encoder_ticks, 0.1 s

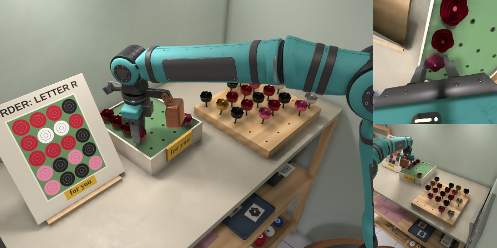R joints -28 15 88 0 76 168, 721 349 892, 0 0 -100, 64 -77 0, 42. Camera 71 706 1515, 60 -50 -63, -63 -77 1
1732,2220,3052,2049,2917,3962,42

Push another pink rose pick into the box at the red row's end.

1732,2221,3057,2049,2913,3962,37
